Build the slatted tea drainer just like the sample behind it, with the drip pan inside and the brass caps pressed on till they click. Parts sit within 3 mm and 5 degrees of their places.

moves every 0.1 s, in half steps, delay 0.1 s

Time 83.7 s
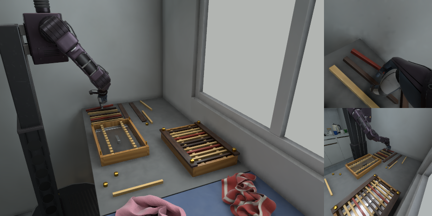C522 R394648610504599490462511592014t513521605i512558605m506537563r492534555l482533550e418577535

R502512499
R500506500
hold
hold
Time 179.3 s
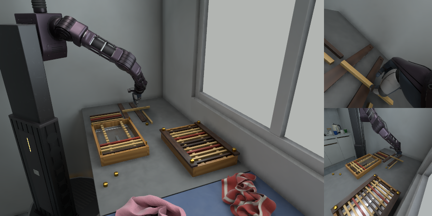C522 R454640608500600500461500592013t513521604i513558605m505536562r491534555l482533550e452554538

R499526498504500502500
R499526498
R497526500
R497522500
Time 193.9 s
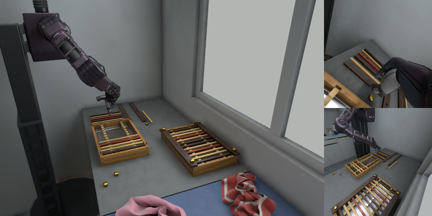C522 R421632552497600507461493592010t513523604i513555605m505536562r492533555l482533550e427555473

R487552516
R495536506502502499500
R498518501
hold
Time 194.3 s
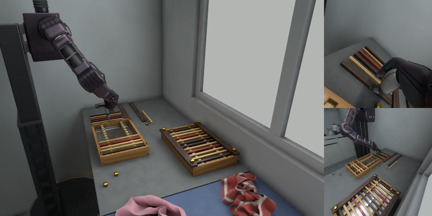C522 R418642557496599510463490592010t513523604i513555605m505536562r492533555l482533550e425562478

hold
hold
R498508504
R498518504
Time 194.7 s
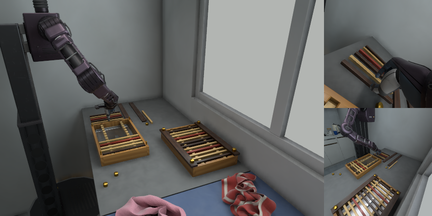C522 R418643556497599510463490592010t513523604i513555605m505536562r492533555l482533550e425563478

R497526502500500503500
R498528501
R498526504
R498522504e501510512
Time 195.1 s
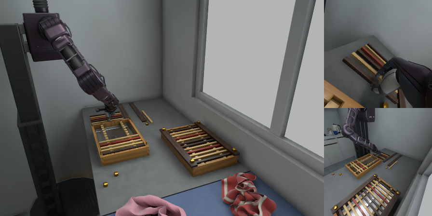C522 R417648557495599510463489592010t513523604i513555605m505536562r492533555l482533550e424565481

hold
R500504503
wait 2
R498500501
Rt499505500i500495500
hold
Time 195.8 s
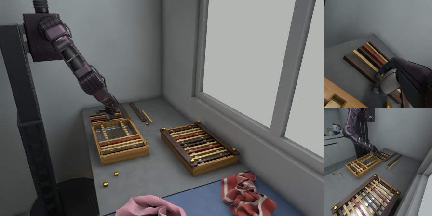C522 R417650557496599510463489592010t513523604i513555605m505536562r492533555l482533550e424567482

Rt500505500
Rt500505500i500495500
Rt500504500i500495500
Rt500501500i500497500
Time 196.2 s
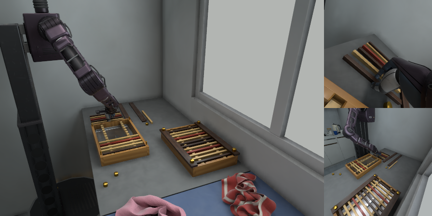C522 R417650557496599510463489592002t512528605i513551606m505536562r492533555l482533550e424567482

Rt501504498i501495498m500500499
Rt501509496i501491496m500500497r500501498l500500498
Rt501513495i502489495r500500497l501500498
Rt501512496m500500497
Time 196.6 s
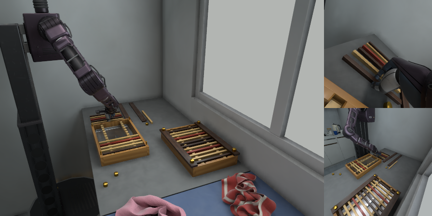C522 R417650557496599510463489592001t513529604i513549605m505537562r492533555l482533550e424567482

Rm500500497r500500498l501501498
Rr500500498
Rm500500497r500500498l500500498
hold
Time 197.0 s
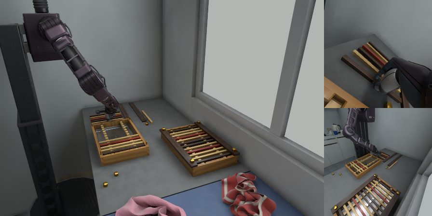C522 R417650557496599510463489592000t512529604i513548605m505537557r492534551l483533546e424567482

Rm500500497r500500498l500500498
Rl501499500
Rl501499500
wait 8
R498480501496500498500
R498458501493500497500
R503428498489500495500
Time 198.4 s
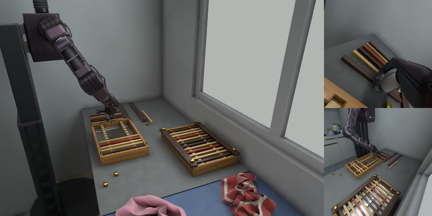C522 R417649557496600509463490592000t512530604i513548605m505537555r492533550l483532546e424566482

R507408490485500493500
R519398472483500493500
R529402455483500493500
R542414438484500494500
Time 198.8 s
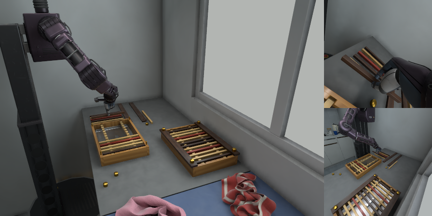C522 R419633554500600500463500593000t512530604i513548605m505537555r492533550l483532546e428557476

R550428428485500496500
R556444419488500496500
R557454414489500495500
R559464407490500497500
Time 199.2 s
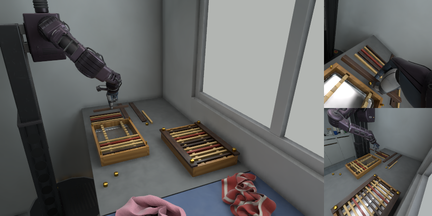C522 R429618540504599490463510592000t512530604i513548605m505537555r492533550l483532546e429542466

R557474404
R552492397500500500500
R541510395507502503500
R524540402515502507500
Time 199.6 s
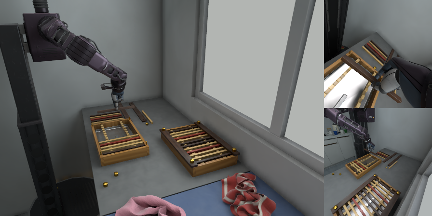C522 R440613520505599487463514592000t512530604i513548605m505537555r492533550l483532546e425528457

R510564414521502509500
R503580434523502508500
R502580457518502505500
R498568477511500502500
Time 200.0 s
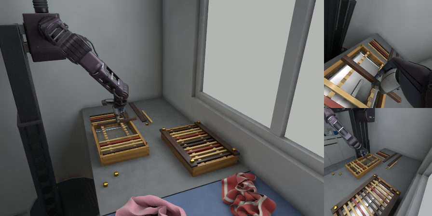C522 R443623503499600499465500593000t512530604i513548605m505537555r492533550l483532546e423529455

R499550491
R497528500
R498510501500500500500
R498500501
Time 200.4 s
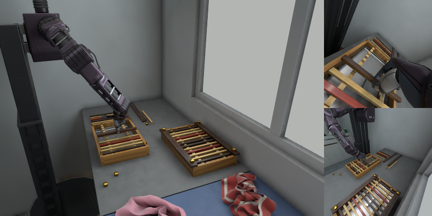C522 R443634500498600505465495593000t512530604i513548605m505537555r492533550l483532546e423537458

hold
hold
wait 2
R501498504
hold
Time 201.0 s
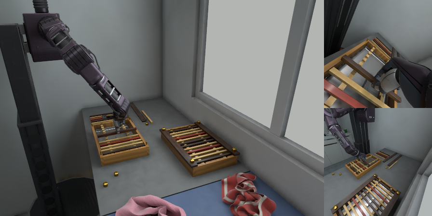C522 R443634500498600505465495593000t512530604i513548605m505537555r492533550l483532546e423537458

R500500503
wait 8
R501502502503500493500
R501504502505502489500
R500510500
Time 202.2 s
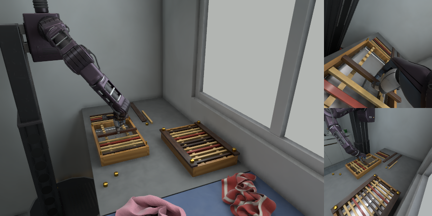C522 R443635500500600505465495593000t512530604i513548605m505537555r492533550l483532546e423538458

R497514500502502496500
R496514501
R496510501498500501500
R498508501496500505500
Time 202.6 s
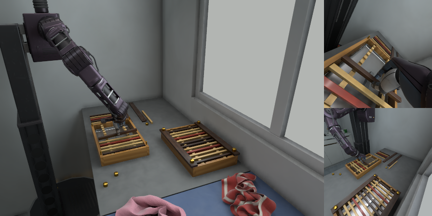C522 R443637500503600507465494594000t512530604i513548605m505537555r492533550l483532546e422539458

R500506503496500508500
R499508506
R499510506498500504500
R498510504
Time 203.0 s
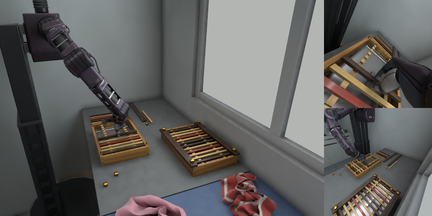C522 R443639500500600505466495594000t512530604i513548605m505537555r492533550l483532546e422541459

R500508500
R500508500
hold
hold
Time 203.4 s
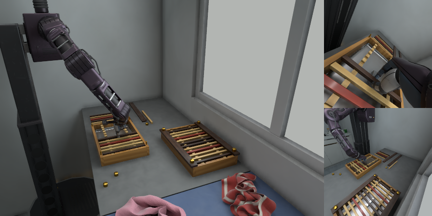C522 R443641500499600505466495594000t512530604i513548605m505537555r492533550l483532546e422543460

R498500501
hold
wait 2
Rt501506498i501495498
Rt500501500i500499500
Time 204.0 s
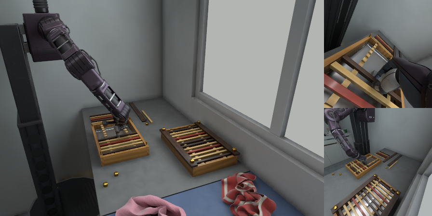C522 R443641500499600505466495594000t512530604i513548605m505537555r492533550l483532546e422543460

Rt500498500i500502500
Rt500496500i500504500
Rt500496500
hold
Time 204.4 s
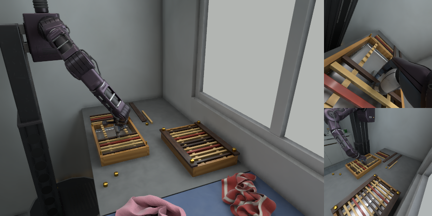C522 R443641500499600505466495594004t512527604i513551605m505537554r492533550l483532546e422543460

Rt500497500
Rt500497500
Rt500496500
hold
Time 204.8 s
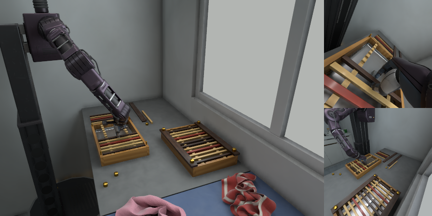C522 R443641500499600505466495594005t512527603i513553605m505537554r492533550l483532546e422543460

R500490500
R500472500t500495501
R493454515
R482442540t500498501i499501500m500500502r500500501l500500501
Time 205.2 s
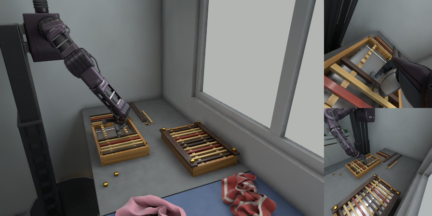C522 R443638499499600505466495594009t512523604i513553605m505537554r492533550l483532546e422541459

R469446571t500501500m500501503r500500502
R461460591500498500500i499502500m500500503r500501504e512480504
R455476603498498501500l500500501
R454486608497498500500m500500502r499500503l500500501
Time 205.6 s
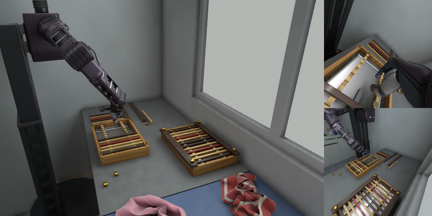C522 R437629513499600504465496594010t512523604i513555605m505537557r492534552l483532547e423534457

R452492609m500500502l500500501
R452496609r500500502l500500501
R451498608m500500502l500500501
R452500609498500501500m500500502r500500501l500500501
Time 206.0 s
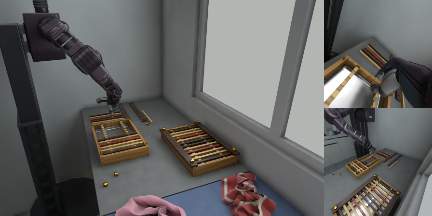C522 R428627535499600503464497593010t512523604i513555605m505537559r492534555l482532548e428539463

R453500607497500500500l500500501
R453498607m500500502
R451500608499500498500
R453502607m500500502l500501501
